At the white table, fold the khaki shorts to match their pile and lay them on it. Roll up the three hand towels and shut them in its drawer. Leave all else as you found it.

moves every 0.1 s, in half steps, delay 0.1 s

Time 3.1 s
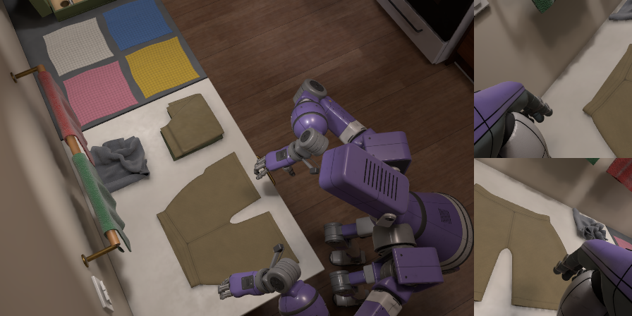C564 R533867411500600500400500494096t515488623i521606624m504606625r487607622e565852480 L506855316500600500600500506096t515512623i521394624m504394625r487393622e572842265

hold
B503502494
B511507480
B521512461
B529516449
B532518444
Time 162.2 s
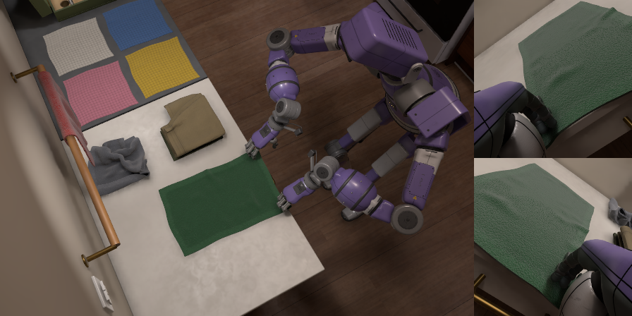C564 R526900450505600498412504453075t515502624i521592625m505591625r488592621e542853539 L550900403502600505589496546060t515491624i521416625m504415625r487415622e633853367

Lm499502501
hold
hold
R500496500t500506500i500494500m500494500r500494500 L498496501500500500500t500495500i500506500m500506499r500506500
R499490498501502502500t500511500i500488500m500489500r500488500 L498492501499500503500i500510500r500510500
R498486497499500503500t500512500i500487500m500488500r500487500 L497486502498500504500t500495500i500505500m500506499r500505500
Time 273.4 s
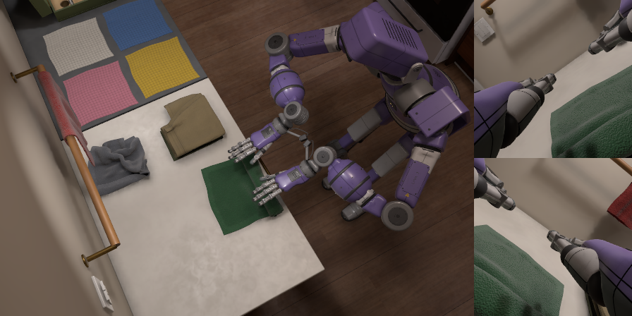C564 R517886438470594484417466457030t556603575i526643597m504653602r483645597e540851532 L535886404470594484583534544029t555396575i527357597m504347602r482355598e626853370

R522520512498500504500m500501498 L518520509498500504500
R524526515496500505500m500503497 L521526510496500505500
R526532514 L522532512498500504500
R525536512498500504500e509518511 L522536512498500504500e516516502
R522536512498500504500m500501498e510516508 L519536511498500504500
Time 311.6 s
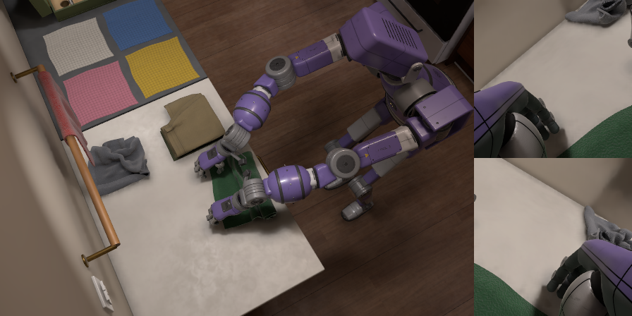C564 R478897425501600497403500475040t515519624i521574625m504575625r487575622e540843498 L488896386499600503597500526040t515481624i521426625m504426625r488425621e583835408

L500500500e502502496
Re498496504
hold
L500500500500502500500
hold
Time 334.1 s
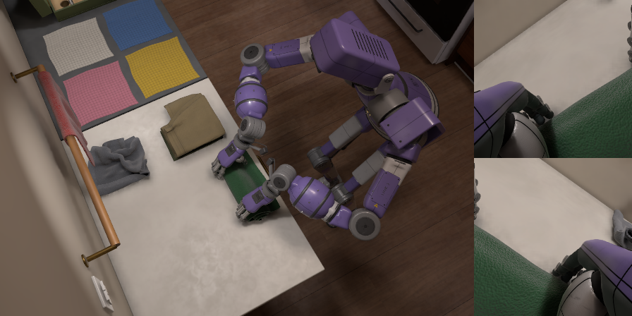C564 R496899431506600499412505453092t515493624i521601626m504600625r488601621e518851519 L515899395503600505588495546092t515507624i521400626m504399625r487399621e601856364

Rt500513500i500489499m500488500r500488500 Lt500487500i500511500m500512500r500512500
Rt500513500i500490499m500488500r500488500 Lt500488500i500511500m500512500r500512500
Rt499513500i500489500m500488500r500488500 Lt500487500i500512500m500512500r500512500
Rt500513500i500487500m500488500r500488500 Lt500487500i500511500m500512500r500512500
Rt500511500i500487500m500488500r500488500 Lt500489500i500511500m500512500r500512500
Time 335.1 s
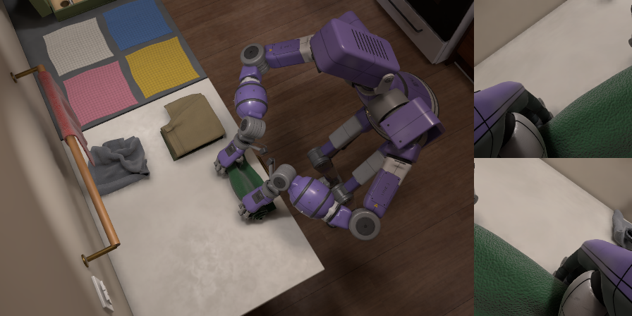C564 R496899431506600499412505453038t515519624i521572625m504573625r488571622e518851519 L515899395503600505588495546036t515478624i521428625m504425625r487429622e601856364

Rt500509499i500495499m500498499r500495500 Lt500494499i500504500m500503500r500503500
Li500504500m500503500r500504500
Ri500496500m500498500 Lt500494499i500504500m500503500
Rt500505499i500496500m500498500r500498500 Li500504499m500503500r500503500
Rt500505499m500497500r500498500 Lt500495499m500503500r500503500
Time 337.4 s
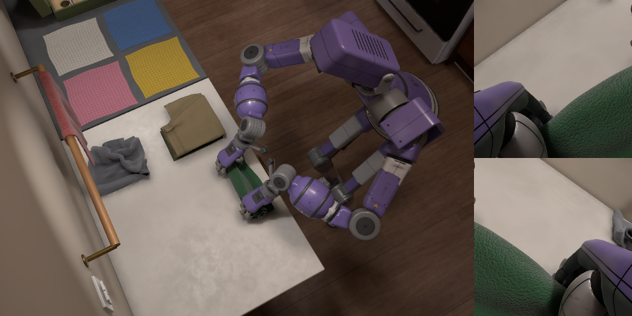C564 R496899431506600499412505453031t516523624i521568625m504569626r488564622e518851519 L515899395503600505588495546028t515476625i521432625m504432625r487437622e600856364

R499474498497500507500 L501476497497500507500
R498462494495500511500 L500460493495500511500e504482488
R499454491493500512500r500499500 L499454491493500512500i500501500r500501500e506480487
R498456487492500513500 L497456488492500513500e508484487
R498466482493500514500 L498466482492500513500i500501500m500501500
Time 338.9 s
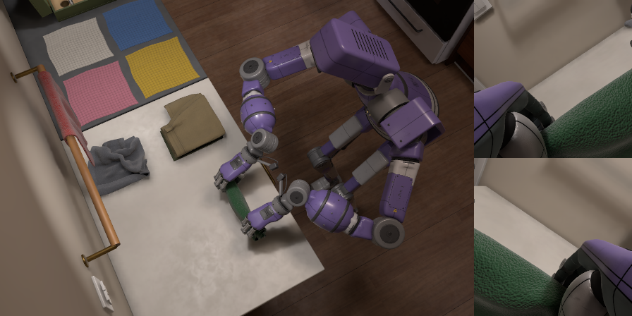C564 R494882403480597485415475453030t516523624i521568625m504569626r488564622e518849497 L514881367476597491584526547025t515474624i521434625m504433625r487438622e617848354

R497498442495498511500 L499498441494498509500
R497500445494498509500e512496456 L498498446494498509500
R497500445494498509500 L498500446495498511500
R495500446494498509500 L498502446495498511500
R495502446494498509500 L498502446494498509500
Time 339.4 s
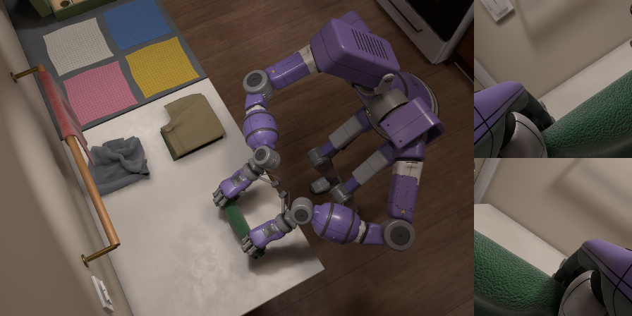C564 R492881386471594479419465453030t516523624i521568625m504569626r488564622e521848484 L513881351467593485581536547025t515474624i521434625m504433625r487438622e623847353

R493502447494498509500 L496500447494500509500
R493502447494500509500 L494502448494500509500
R493502447494500509500 L494504448496498508500
R493504447495498511500e525492454 L494506448497498509500
R492506448495498511500e523482456 L493506447495498511500
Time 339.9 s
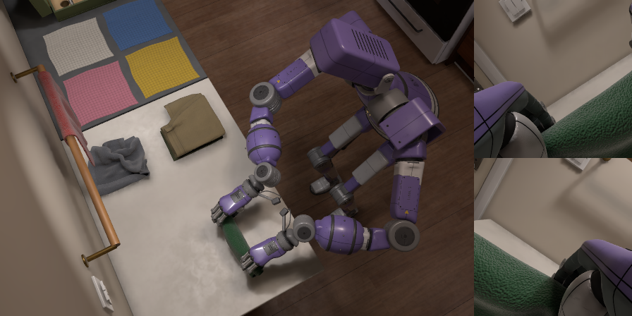C564 R490882373465590475422457454031t516523624i521568625m504569626r488564622e528848471 L511881338461590481578543546025t515474624i521434625m504433625r487438622e625847353

R492508448494498509500e527480451 L493506447494498509500
R492508448494498509500e535486448 L493508450494498509500
R492508452496498508500 L493508454496498508500
R494508463496500505500 L495508465496498505500
R495506474496500505500 L497504473496500505500
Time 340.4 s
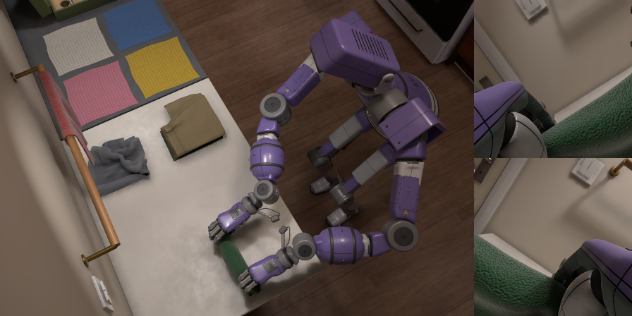C564 R487884358458586471427449455031t516523624i521568625m504569626r488564622e537844458 L509884323454586476573552545025t515474624i521434625m504433625r487438622e623849353

R496504483 L496504483498500504500
R499502491498500501500 L497502492
hold
L502500499
hold
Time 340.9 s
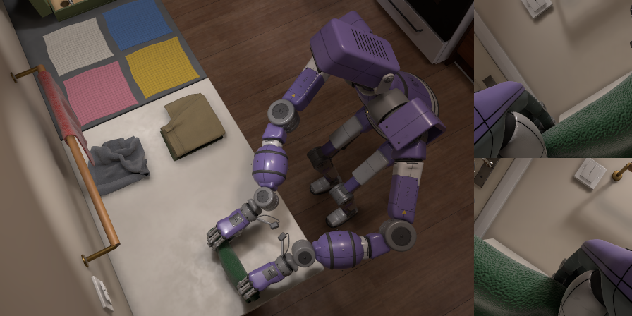C564 R487884356457585470428447456031t516523624i521568625m504569626r488564622e540844455 L508884321453585475572553544025t515474624i521434625m504433625r487438622e623850354

hold
hold
R501504502499500503500 L504504502498500501500
R505508504496500505500 L505508504498500504500
R511514505494500506500 L509514506496500508500
R512516507496500508500 L512516507494500509500
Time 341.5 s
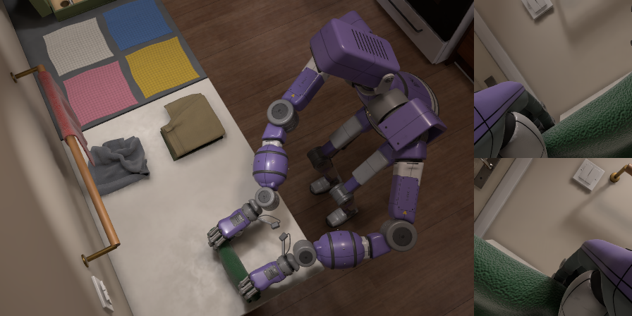C564 R488886356454583468429444457031t516523624i521568625m504569626r488564622e540846456 L509886321450583474570556544025t515474624i521434625m504433625r487438622e625852355

R514518507496500508500 L514520507496500508500
R516520509496500508500 L516518509497500507500
R518518509496500505500 L517520510496500505500e519518507
R518516509498500504500 L517518510496500505500
R517516510498500504500 L518516509498500504500
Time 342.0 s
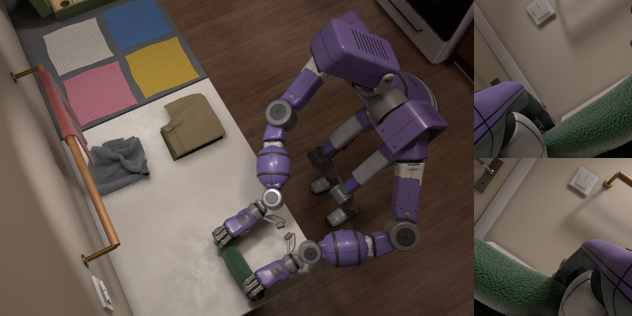C564 R492891358449579465433439459031t516523624i521568625m504569626r488564622e539851459 L514890324446579471567562541025t515474624i521434625m504433625r487438622e630858357

R517516510 L518516509499500503500
R519516511 L519514511
R519514511 L518514512
R518512512e493504512 L518512512
R518512512 L519510511
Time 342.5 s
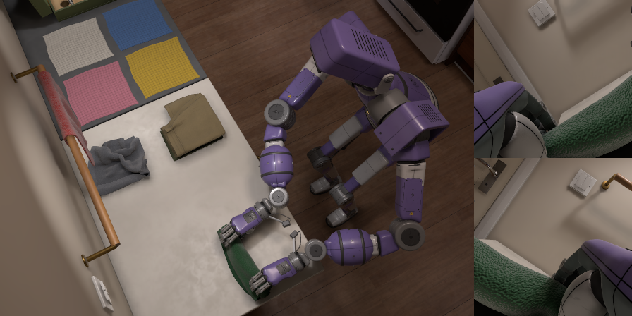C564 R497894361449578464433438459031t516523624i521568625m504569626r488564622e538855463 L518894327445578470566563541025t515474624i521434625m504433625r487438622e635861358

R518508509 L517508510
R514506507502500499500 L514508507501500497500
R509504506 L511504505
R505504504 L508504504
R504502502
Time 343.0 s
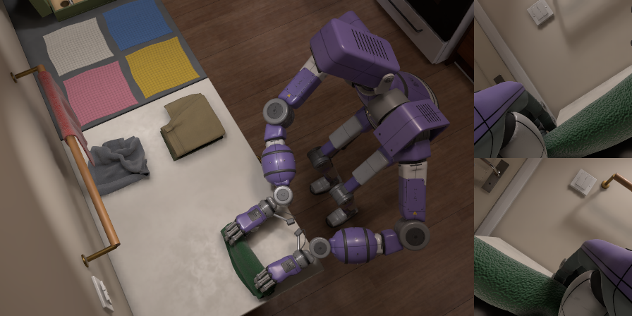C564 R500896363449578465433438459031t516523624i521568625m504569626r488564622e537856464 L522896329446578471567562541025t515474624i521434625m504433625r487438622e639861359

hold
hold
hold
R500498500502500496500t499499500i500502500m500502500r500502500 L500498500502500496500t500502501i500497501m500497501r500498500
R500498500503500493500t499489501i500512501m499512500r500514501 L499498498504500495500t500513502i500486502m500486502r500486502
R499496498504500492500t499478501i500524501m500520501r500526501 L499496498506500494500t500524501i500474501m500476501r500471501
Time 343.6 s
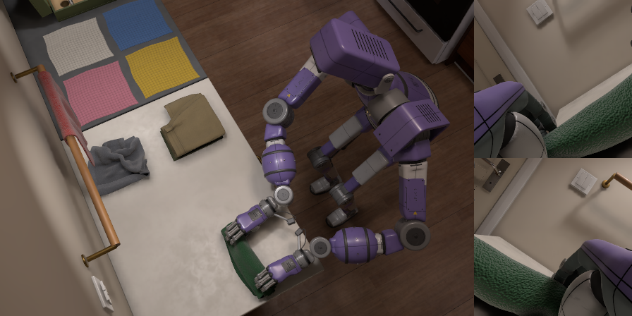C564 R501896363450580466432440458033t515522624i521570625m504571626r488565622e537856465 L522895328447580471568561542029t515476625i521432626m504432626r487437622e638860358

R499496498504500492500t500477500i500525500m500521500r500529499 L500496500504500492500t500525499i500474499r501474500
R499496498504500492500m500517499 L500496500504500492500m500483498
R500498500506500494500t501489499 L500498500504500492500t500510498r500490498
R500500500506500494500t500491498 L500500500504500492500t500508498
R500500500504500492500t500492498m500501500r500501500 L499498498504500492500r500495499
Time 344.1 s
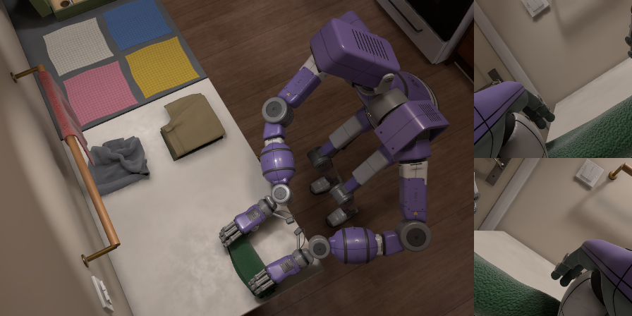C564 R500895363456584469428446456081t515500625i521597626m504596625r488596622e536854464 L522895329452584475572554544082t515501625i521404626m504404625r488406622e637855355

R500498500503500493500t500493498 L499498498504500492500t500505499
R499496498503500493500t500494499 L499496498503500493500t500502500
R499496498504500492500t500498500 L500496500504500495500t500499501
R500496500506500494500t500503501 L500496500506500494500t500497501
R500496500504500495500 L500496500504500492500
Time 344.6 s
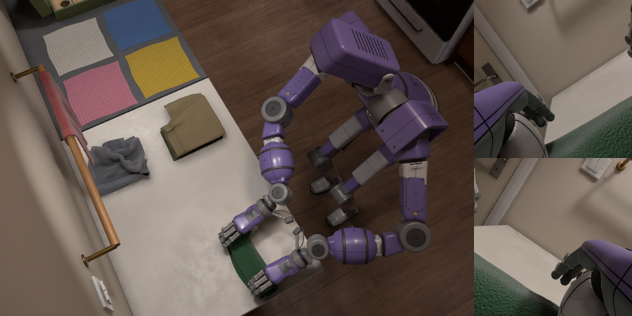C564 R501894363462588472425453454089t515492624i521597626m504597625r487597622e536852463 L522894329458588478575548546087t515505624i521404625m504403625r488403622e635852354

R500496500503500493500t500504501 L500496500504500492500
R500498500504500492500 L501496502504500492500
R498498501506500494500 L500496500504500495500
R500498500
R500498500 L500500500502500499500
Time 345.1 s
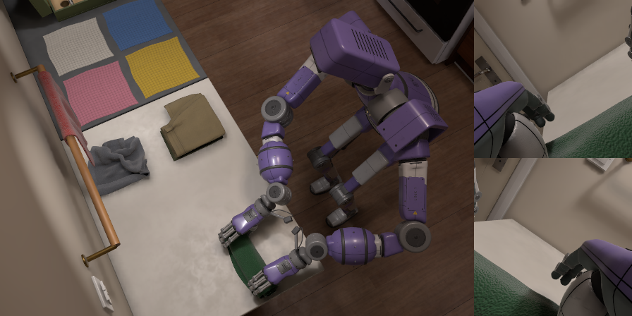C564 R501894364467591476422459452085t515497625i521597626m504597625r487597622e536851463 L522894329463591481577541548085t515503624i521404625m504403625r488403622e634849353

hold
hold
R498496501503500493500 L499496498501500494500
R498490501505500489500 L499490498505500489500
R500480500507500488500e493474493 L500480500507500488500
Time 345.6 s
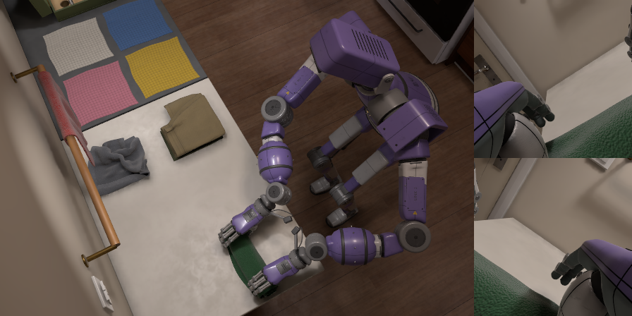C564 R501893364470592477421462452085t515497625i521597626m504597625r487597622e535850462 L522893329466592483579539548085t515503624i521404625m504403625r488403622e633848352

R502472499507500488500e488464493 L503472501508500490500
R504460502506500494500e483460499 L505462504506500494500e498470489
R506458508e481468508 L506458508502500496500
R508456512 L507454510
R508460512 L508460512
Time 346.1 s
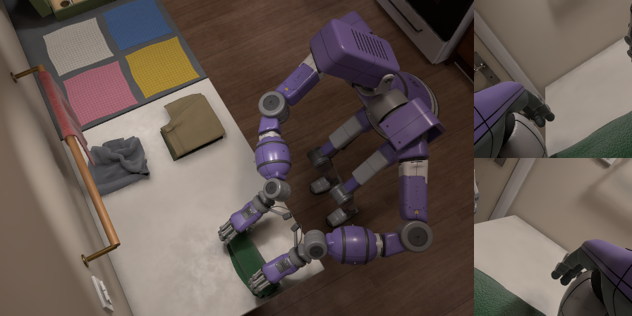C564 R502884365475595481419469450085t515497625i521597626m504597625r487597622e531841463 L524884330472595487581531550085t515503624i521404625m504403625r488403622e633841350

R508468509 L507468510
R504480507 L504478507
R502488503 L502488503
hold
hold
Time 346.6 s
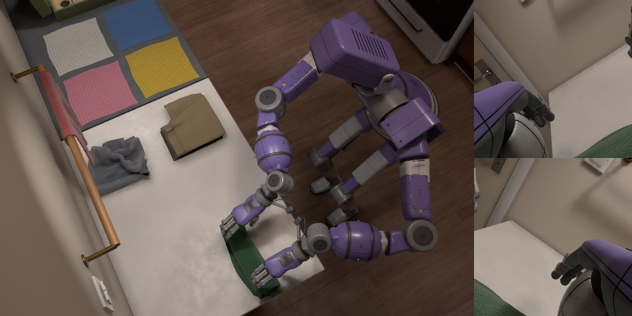C564 R503878367475595481419469450085t515497625i521597626m504597625r487597622e529839464 L525878332472595487581531550085t515503624i521404625m504403625r488403622e634839350

hold
R493492504498500504500t500493499i500507499m500507500r500507500 L492492503498502504500t500506500i500494500m500494501r500494500
R485480510492500510500t500491499i500508499m500509500r500510500 L482480509495502511500t500509499i500491499m500491501r500491500
R473470518488500515500i500507499m500508500r500507500 L472470516491502518500m500492500r500493500
R468464521486500519500r500503500 L467464522487502521500i500497499r500496500
R466458528486502522500r500501500e473492539 L466458528487502523500
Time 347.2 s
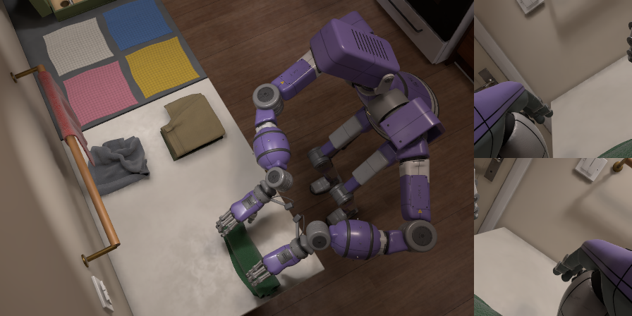C564 R499873369467591475422459453096t515489623i521605624m504606626r487606622e525839470 L520873334463591482578541547096t515511623i521395624m504395626r488394622e633841350

R469456533484502523500e473492542 L466456532486502526500
R472456538483500526500e474498547 L471456536486502526500
R476456543483500526500e474500551 L475456541487502528500
R480458545483500526500e477498552 L477456544486504526500
R479456548483500526500e478498553 L476456550485504527500
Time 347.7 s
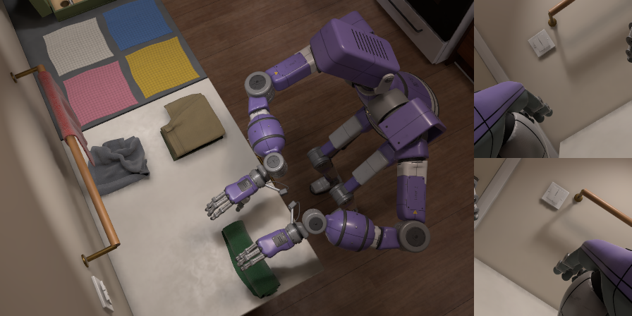C564 R490859380446575462435434462096t515488623i521606624m504606626r487607622e518838483 L511859345440575472565566538096t515512623i521395624m504394625r488393622e630847352

R479456551483500526500e481498554 L476454550485502527500
R479458551485500524500e484500552 L476460550486502526500
R479458548483500526500e486498551 L476458550487504528500
R479462548483502526500 L474462551485504527500
R478464546483502526500 L475464548485504527500
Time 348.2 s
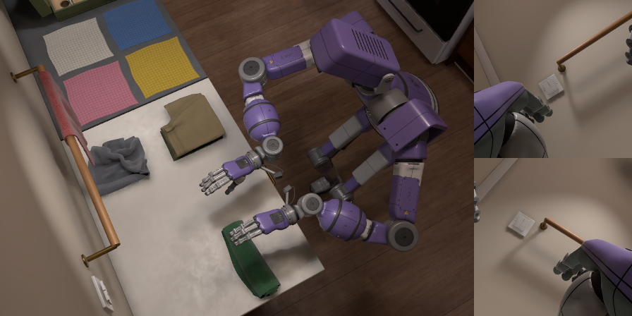C564 R485848392432556453452417472096t515488623i521606624m504606626r487607622e514838497 L505848357424556466549583528096t515512623i521395624m504394625r488393622e623856356

R478466543485500524500 L476464547485502527500
R481472539485500524500 L477470542486502526500e470532527
R481474537485500527500 L478474539487504528500e471532529
R482478531485500527500 L477478534486504526500e472534531
R481480529486502526500 L476480533485502527500e469534533
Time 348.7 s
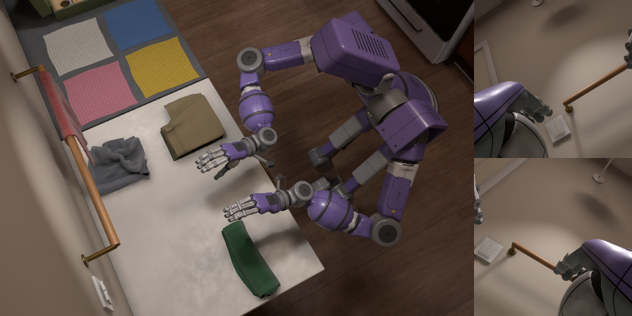C564 R479839402421531447473405485096t515488623i521606624m504606626r487607622e513840507 L498839368412531463527595515096t515512623i521395624m504394625r488393622e615865364

R477480527485500527500 L475480531485502527500
R473482525485500527500 L473482528485502527500
R474484522485500527500e500502507 L471482524486502529500
R473484521486498526500 L470484523486504529500
R472484516486498526500 L470486520486502526500
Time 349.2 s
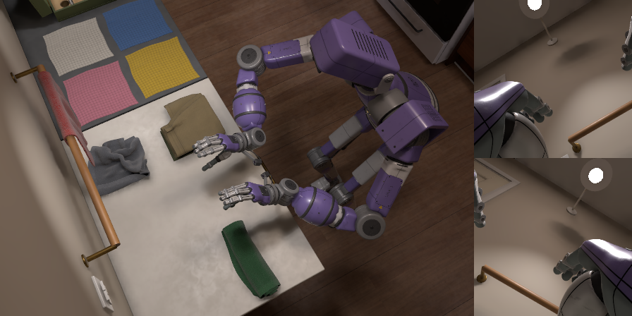C564 R473832409417502444498400499096t515488623i521606624m504606626r487607622e514841510 L490832376407502462502600501096t515512623i521395624m504394625r488393622e605871373

R473488513486500526500 L470488520485502524500
R477494508488498522500 L472490516487502523500
R480496506491498518500 L479492512489502519500
R486496504492500513500 L486496507492502513500
R491498504494500509500 L489498505496502508500
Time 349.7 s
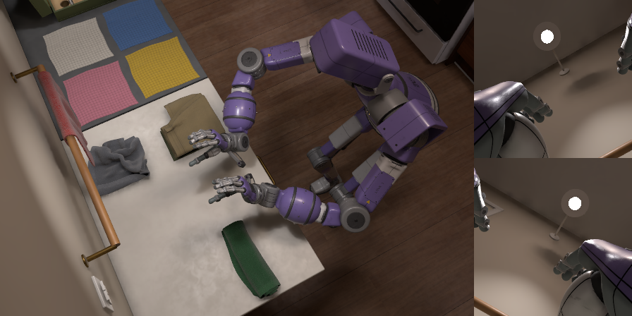C564 R467829412420479444519402509096t515488623i521606624m504606626r487607622e514843507 L484829380409479465481598490096t515512623i521395624m504394625r488393622e595868377

hold
R498500501
hold
hold
hold
hold
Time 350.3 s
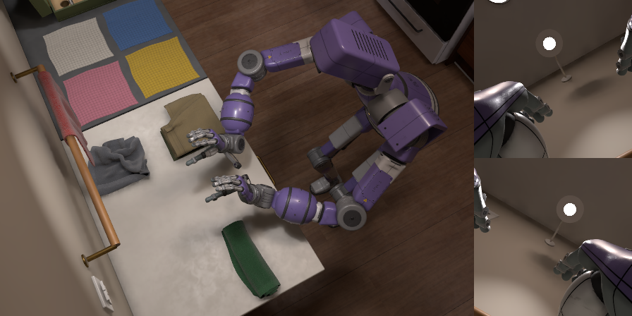C564 R466829412420476444521403511096t515488623i521606624m504606626r487607622e514843506 L483828381409476466479597489096t515512623i521395624m504394625r488393622e594868377

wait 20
B502497500
B505493500
B508488500
B511484500
B513481501
B515478501
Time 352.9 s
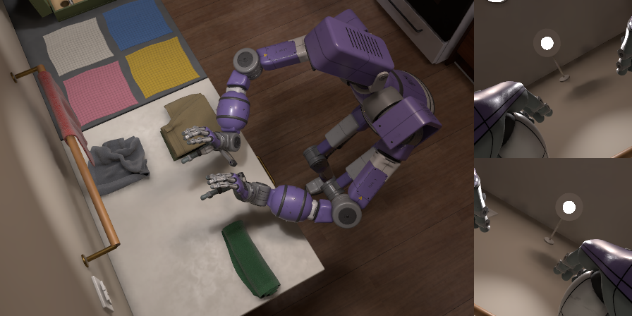C564 R460829415420476444521403511096t515488623i521606624m504606626r487607622e507843510 L477828384409476466479597489096t515512623i521395624m504394625r488393622e587868381

B517474500
B520471500
B522469501
B523468501
B524465500
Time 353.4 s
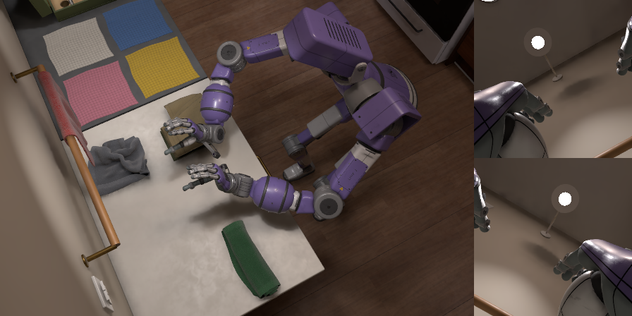C564 R444829424420476444521403511096t515488623i521606624m504606626r487607622e490843518 L461828392409477466479597489096t515512623i521395624m504394625r488393622e570868390

B525463500
L497502502498500501500 B525463501
L500500500 B526462501
B527461501
B527461501
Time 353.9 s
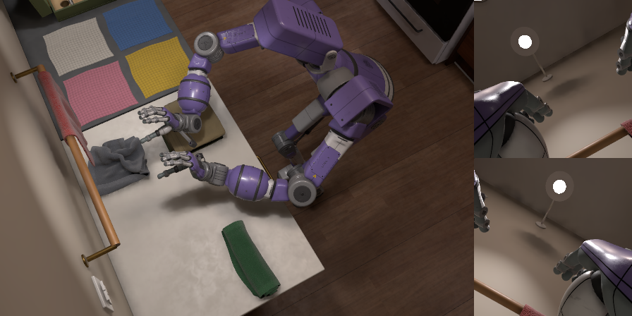C564 R423829434421476444521403511096t515488623i521606624m504606626r487607622e468843530 L440828403409476466478597488096t515512623i521395624m504394625r488393622e548868401

B526462501
B525463500
B525464500
B523466501
B522468501
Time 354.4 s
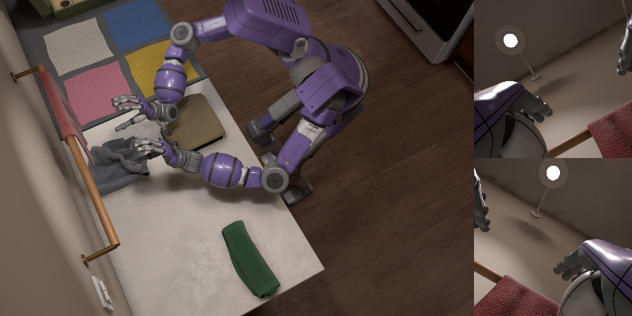C564 R401829446421476444521403511096t515488623i521606624m504606626r487607622e447843541 L418828414409476466478597488096t515512623i521395624m504394625r488393622e527868412

B520471500
B518474500
B516477501
B514480501
B511484500
